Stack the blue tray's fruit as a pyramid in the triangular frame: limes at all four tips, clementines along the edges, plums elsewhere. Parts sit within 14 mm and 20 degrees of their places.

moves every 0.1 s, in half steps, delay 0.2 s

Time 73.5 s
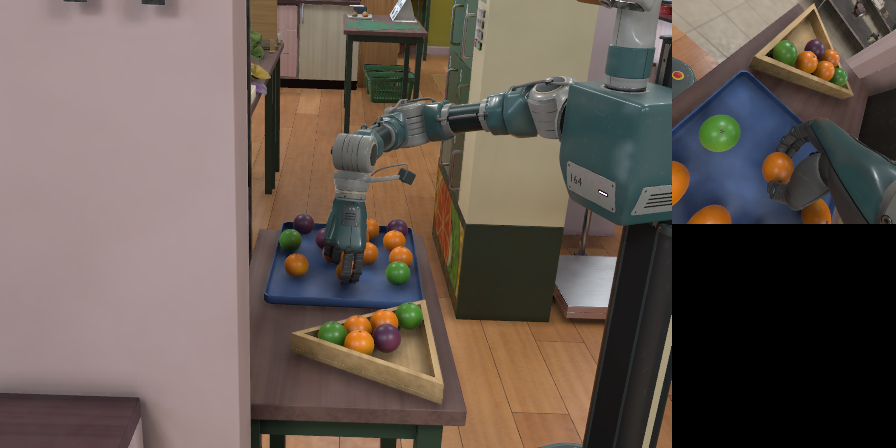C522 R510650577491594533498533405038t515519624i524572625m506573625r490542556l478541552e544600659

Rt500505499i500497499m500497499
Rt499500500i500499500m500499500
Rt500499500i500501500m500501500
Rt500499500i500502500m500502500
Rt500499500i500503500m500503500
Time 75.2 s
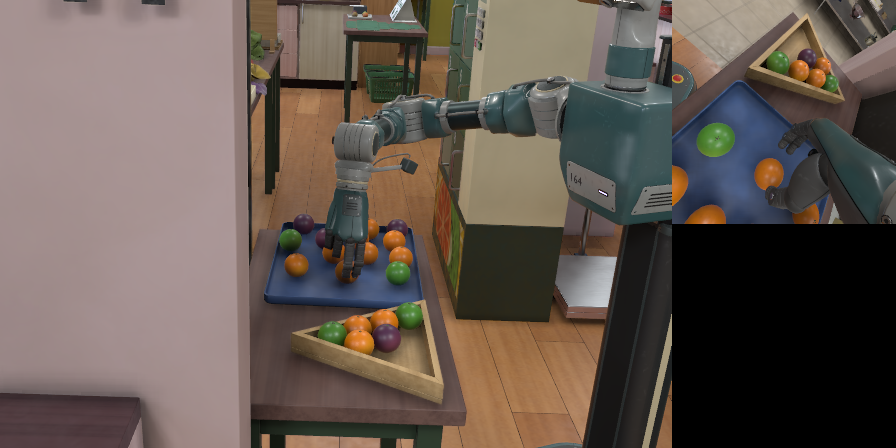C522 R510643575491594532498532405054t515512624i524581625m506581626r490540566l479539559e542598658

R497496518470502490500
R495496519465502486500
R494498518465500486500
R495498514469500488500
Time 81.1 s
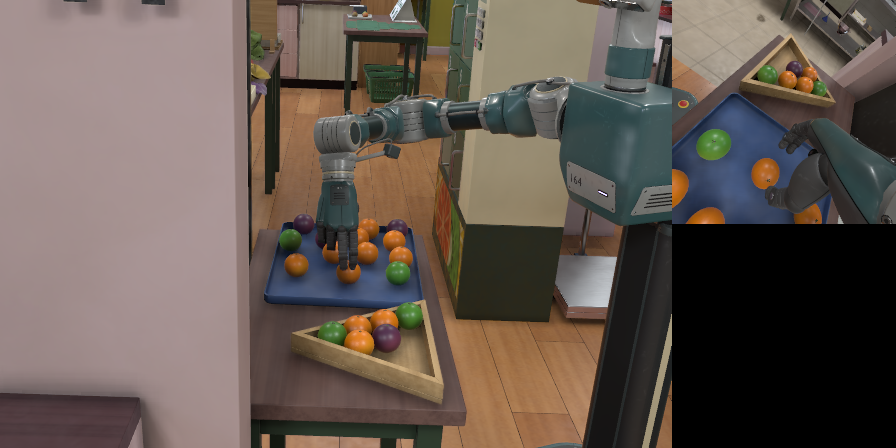C522 R509641576506598520500520402054t515512624i523581625m507582626r490540566l478540559e543599660

hold
hold
R505526504t500505500i500495500m500494499
R508550509
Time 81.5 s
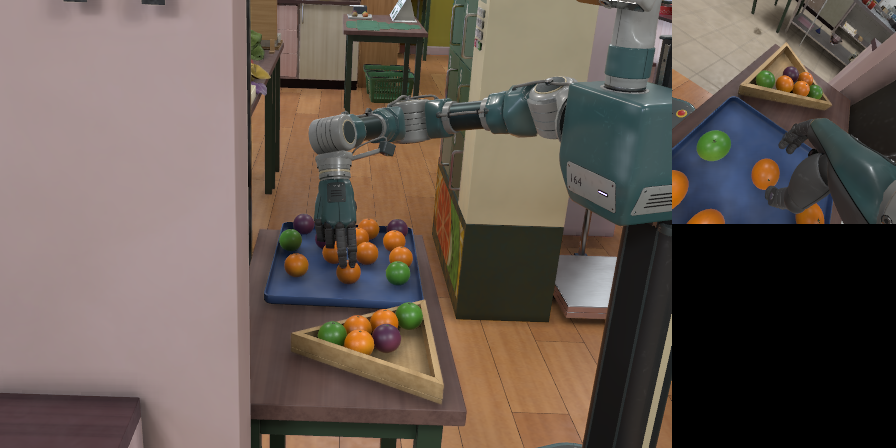C522 R509641576509598515501515401054t515512624i523581625m507582626r490540566l478540559e545599662

R508546509t500505500i500495500m500495500
R506526505t500504500i500496500m500495500
R504512501t500504500i500496500m500496500
Ri500496500m500495500
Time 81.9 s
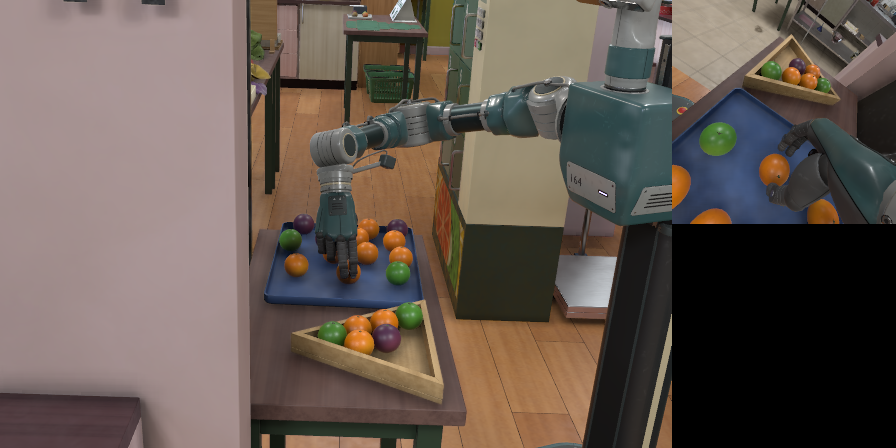C522 R509648578509598515500515401046t515516624i523577625m507577625r490540566l478540559e546601663

Rt500499500i500496500m500501500
Rt500503500i500499500m500499500
Rt500508499i500499500m500497499r500500498l501500499
R501498498t501514498i500497500m500494499r500500497l501500497
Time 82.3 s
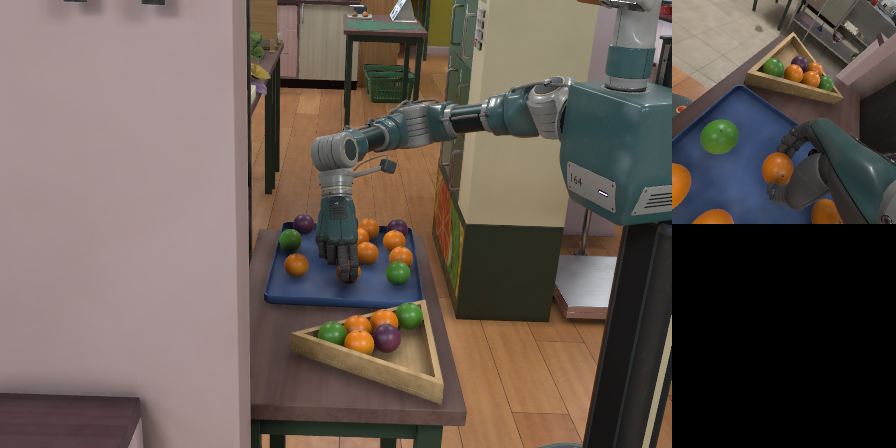C522 R510650578509598515500515401041t515517624i523573625m507573625r490540566l478540559e547602663

R501494498t501512498i500496499
R501486498t501512498i499493499m499493498r500500497
R501470498502500501500m499492498r500500497l500500498e494484501
R504454495505500504500l500500498
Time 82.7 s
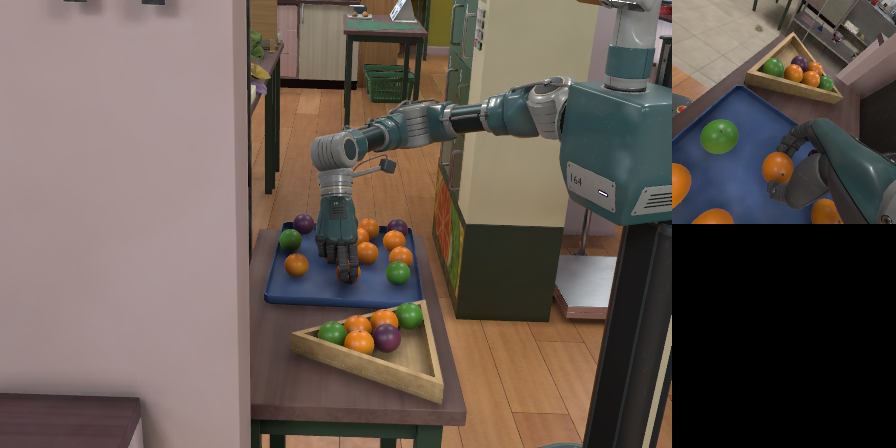C522 R510650578509598515501515401039t515520624i524573626m507574625r490540564l479540557e547602663

R509436485508498503500r500500497l500501498
R515424471510496503500
R525434448510496503500t500512498m500494498r500501497l500501498
R532456429510496503500
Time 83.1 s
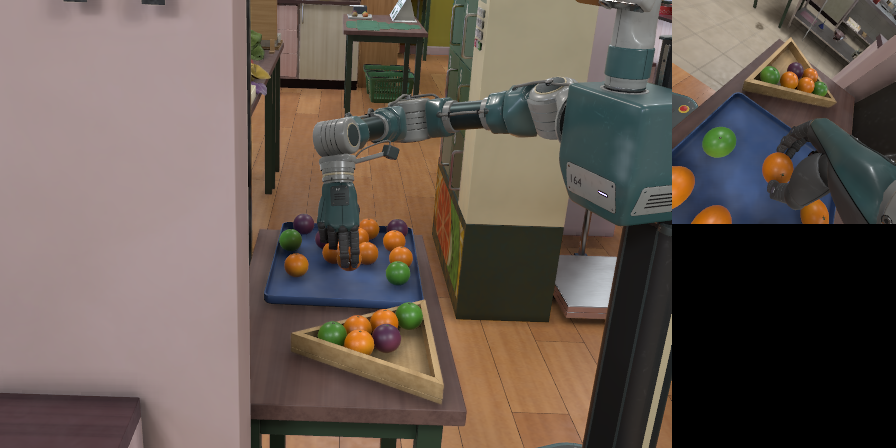C522 R510641577507598518501518402037t516520624i523572625m506572625r490540560l479540554e544598662

R538478418513496503500
R542490413513496503500r500501498l500501498e461494419
R543496412510496503500e467494419
R542498413509496505500e472498415
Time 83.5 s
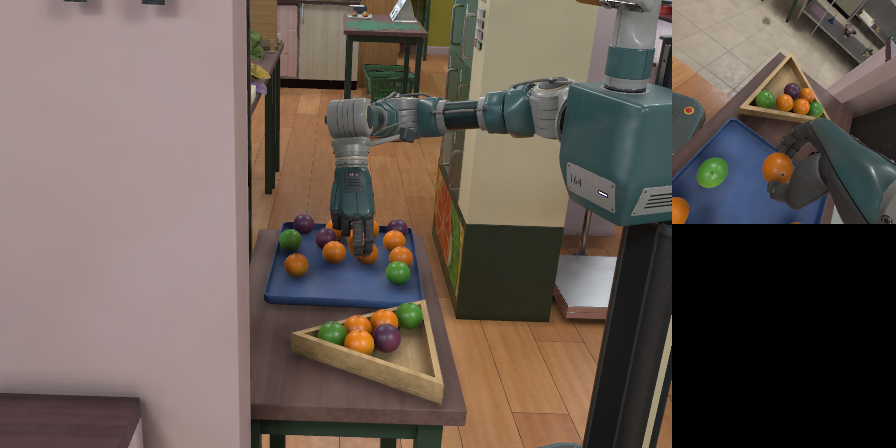C522 R516630564505596527503527404037t515520624i523572625m506572625r490541558l478541552e536596649

R540500415509496505500r499502499e476496410
R542502413510498503500
R542502413512498504500
R542508416512496504500
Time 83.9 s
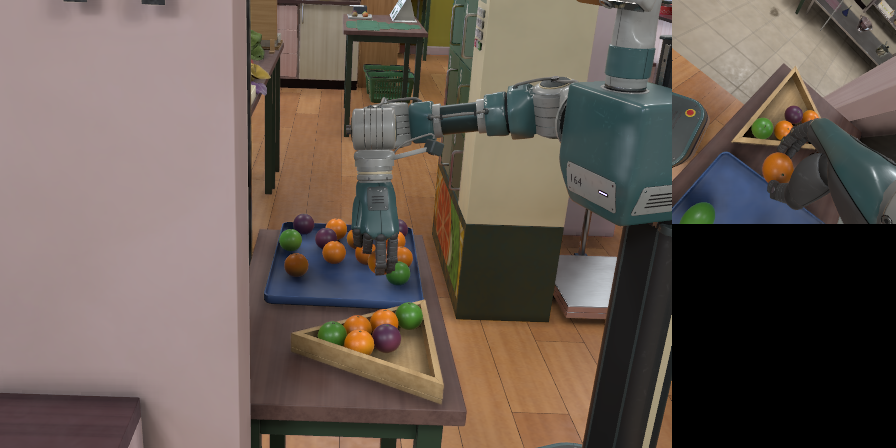C522 R524630545501594535505534406037t515520624i523572625m506572625r490542556l478542551e529594630

R540526422510496503500
R533542432509496505500
R523548457508496503500
R513542480
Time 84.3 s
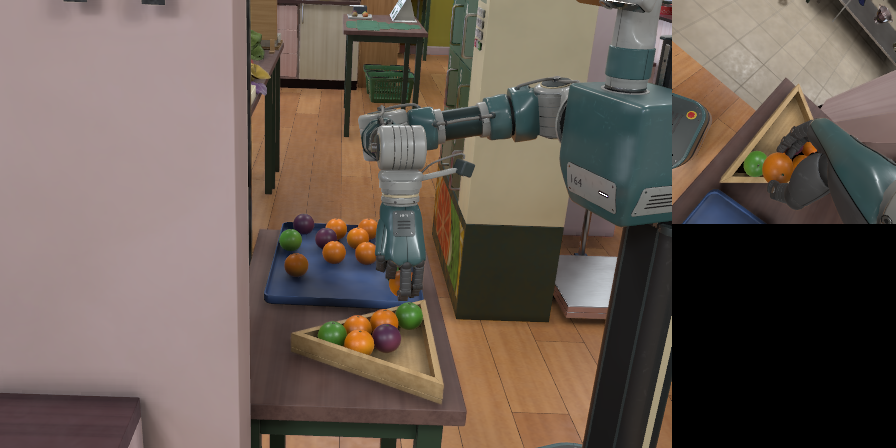C522 R533633527499590543507543410037t515520624i523572625m506572625r490543556l478542551e527594608

R505524494502500501500
hold
R503500500
hold
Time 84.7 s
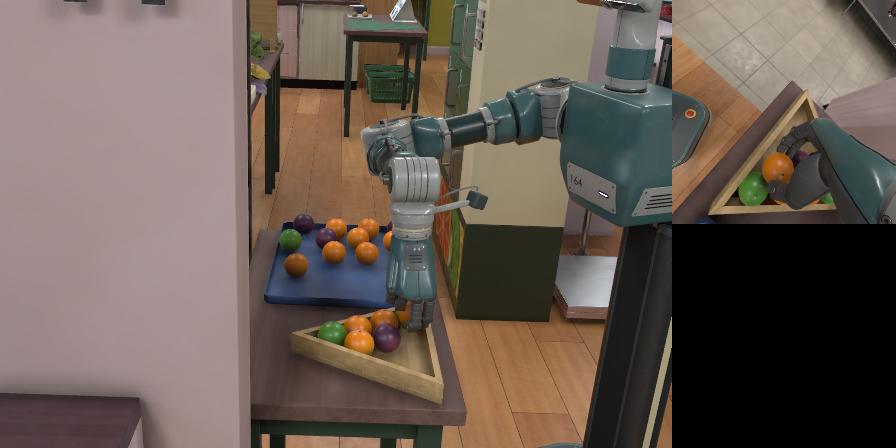C522 R535641521497588547507547412037t515520624i523572625m506572625r490543556l478542551e529597600

R501502498
R502522497
R505540494
R504534495
R502518497
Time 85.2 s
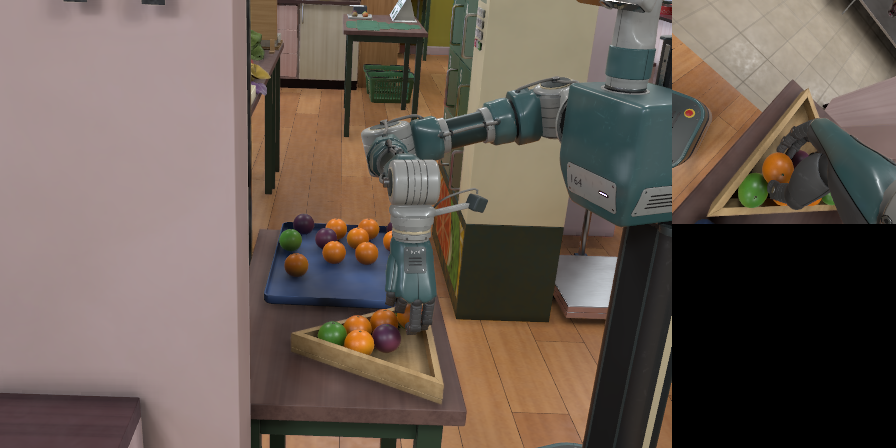C522 R535643521497588547507547412037t515520624i523572625m506572625r490543556l478542551e529598600

R501508498
hold
hold
R503498500
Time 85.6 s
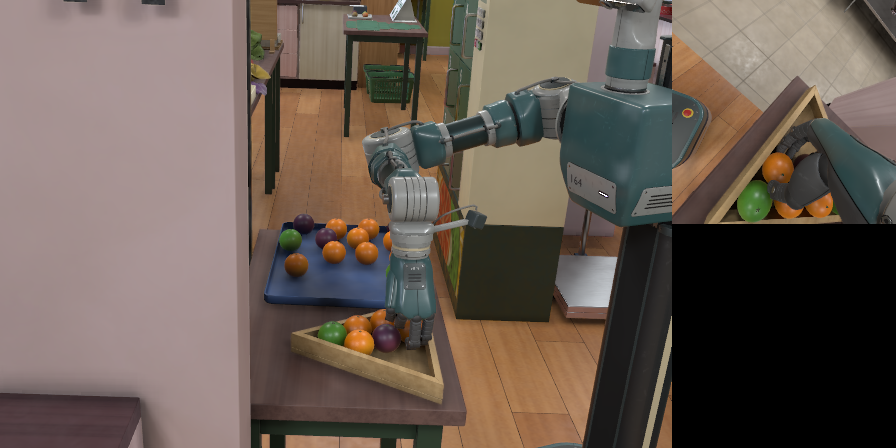C522 R536649520497588547507547412037t515520624i523572625m506572625r490543556l478542551e530601600

Rt500509499i500496499m500496499
Rt500503500i500499500m500498500
Rt500499500i500501500m500501500
Rt500499500i500502500m500501500
Rt500498500i500502500m500502500
Rt500498500i500502500m500502500
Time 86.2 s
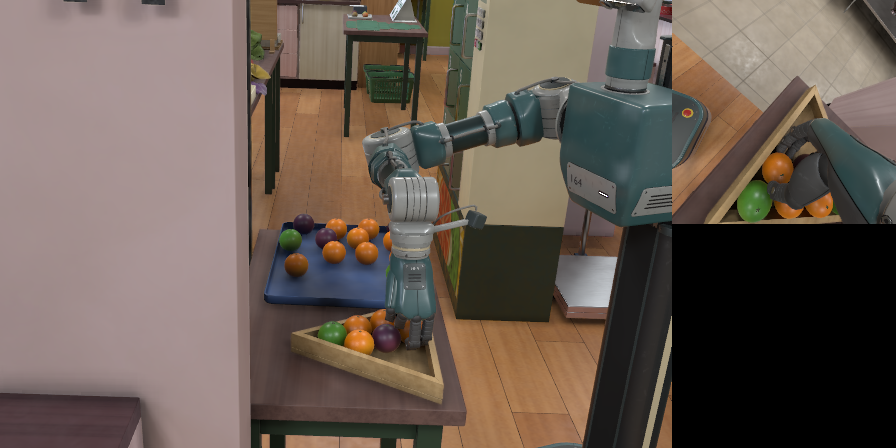C522 R536649520497588547507547412039t515519625i524573626m506573626r490543556l478542551e530601600

Rt500495500i500506500m500506500r500499501l500499501
Rt500495500i500507500m500506500r500499502
Rr500498506l501498505
Rr500499504l501499503
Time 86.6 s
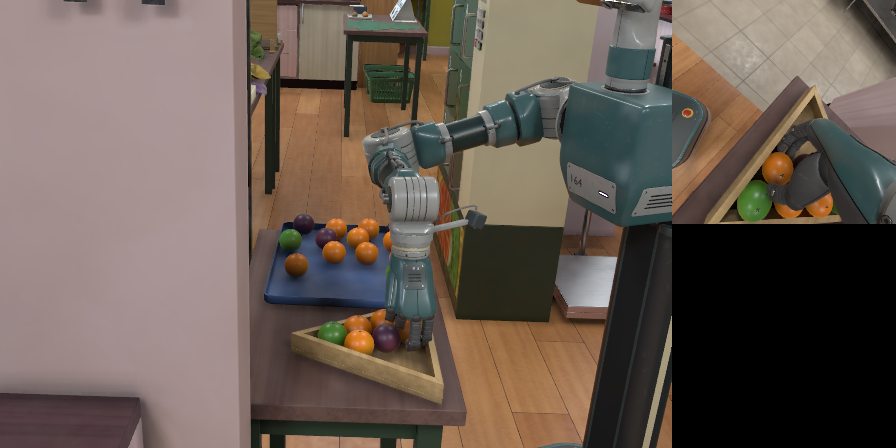C522 R536649520497588547507547412045t515516625i524576626m506576626r490543556l478542551e530601600

Rl501499506
R503492500r500498503
R503480500r500498504l500499504
R501464498500496500500l500500502e494474498
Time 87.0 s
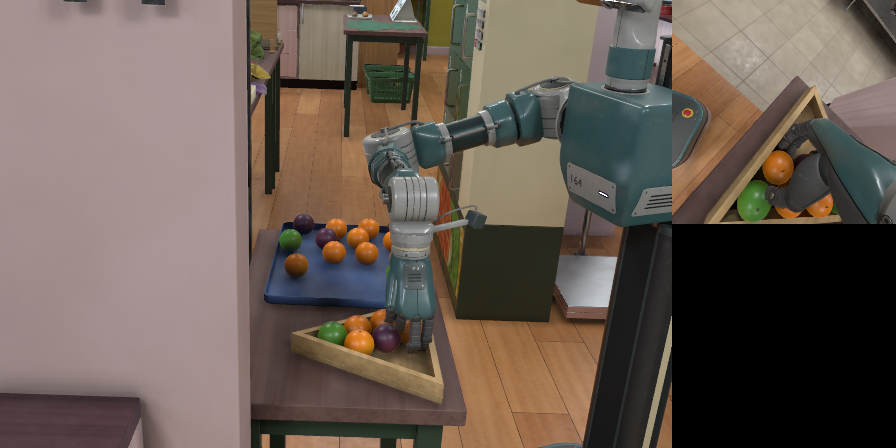C522 R536649520497588547507547412054t515512625i524581625m506581626r490541561l478540555e530601600

R500450503500490500500r500500502e493468499
R487436520500484500500r500501501
R472434539500480500500r500501501
R455454559498478499500r500501501
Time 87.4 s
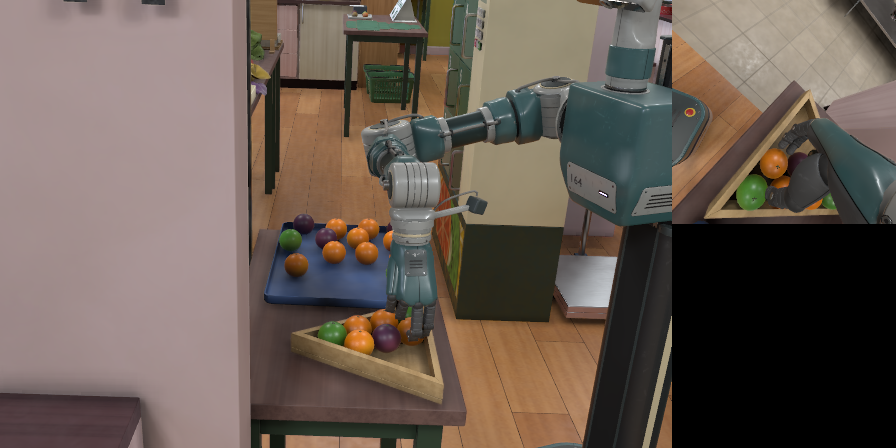C522 R535643520495588547509547412054t515512625i524581625m506581626r490539564l478539559e529596600

R448482571498476499500
R443502577498476499500
R443510577500478500500
R443514577500478500500
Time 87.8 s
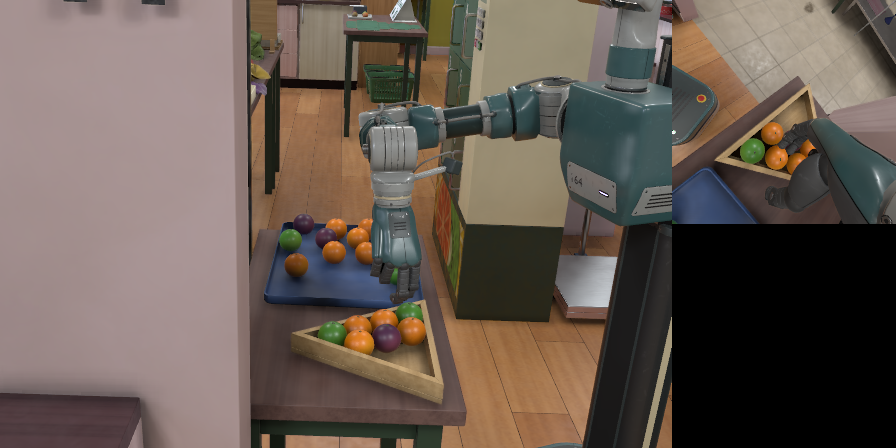C522 R526632532487589544525546415054t515512625i524581625m506581626r490540566l478539559e527592611

R444514576500476500500
R444514576500476500500
R443512577500478500500e510494556
R443512577498478499500
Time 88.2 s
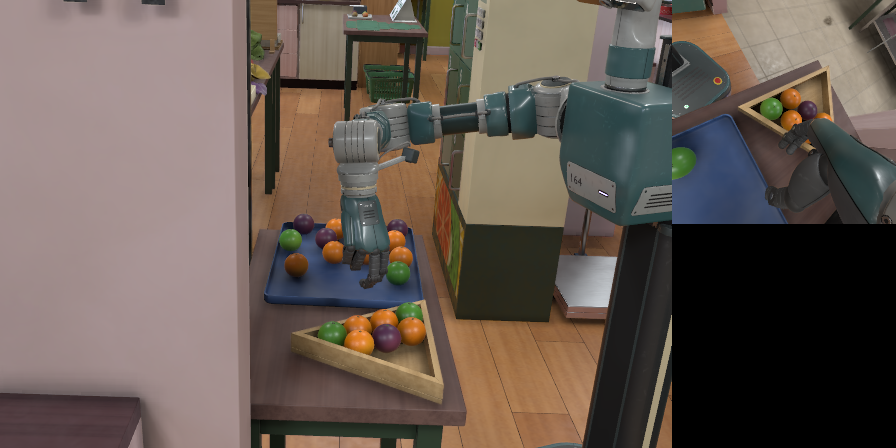C522 R513635549480589540540545420054t515512625i524581625m506581626r490540566l478539559e528593626

R443512577498476499500
R443514577500476500500
R445514574500478500500
R456518560500482500500
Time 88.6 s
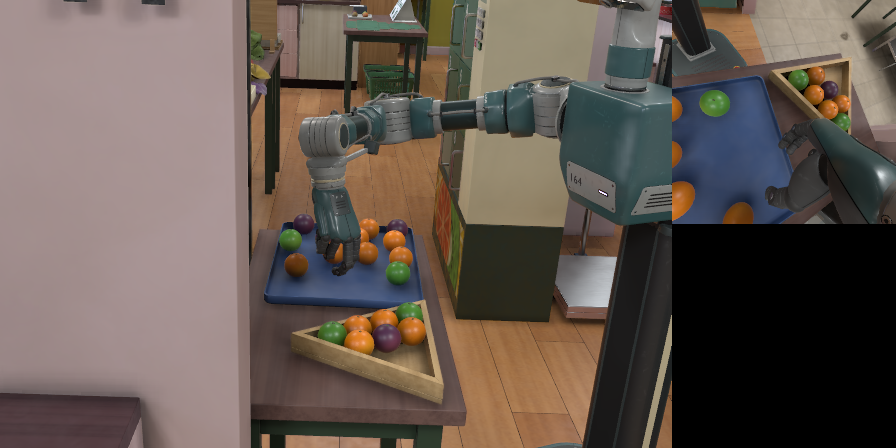C522 R500638567474590535553544428054t515512625i524581625m506581626r490540566l478539559e531593638

R469518544500486500500
R484510521
R496502505
hold
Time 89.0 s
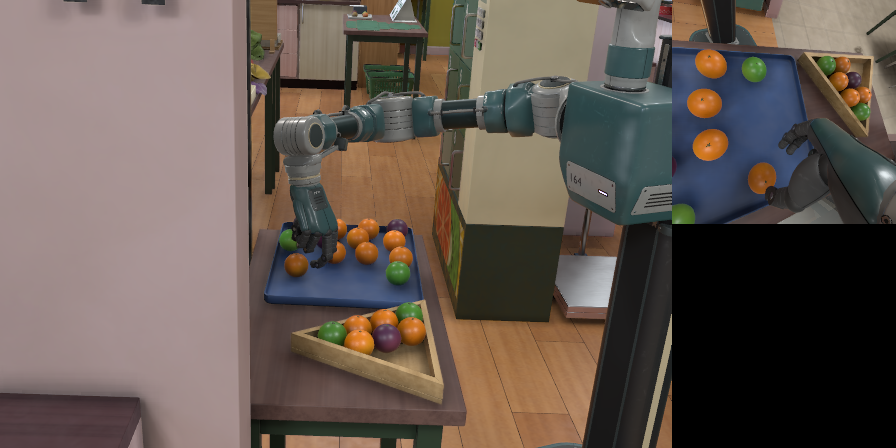C522 R489642580470590531563543435054t515512625i524581625m506581626r490540566l478539559e533594643

hold
R494522508t500503500i500497500m500497500
R488544516t500505500i500495500m500495500
R489542514i500495500m500494500
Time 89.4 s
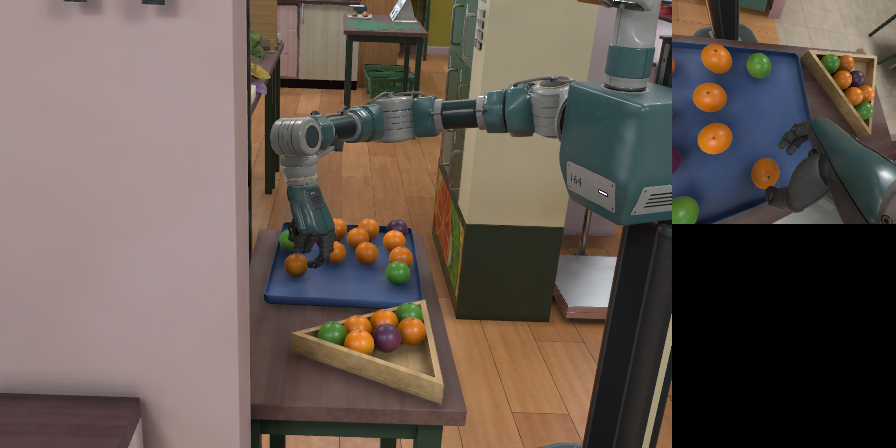C522 R488642581469590531563543436054t515512625i524581625m506581626r490540566l478539559e533594643

R494524508t500505500i500495500m500494500
R499510502t500504500i500495500m500494500
Rt500504500i500495500m500494500
Rt500499500i500495500m500499500
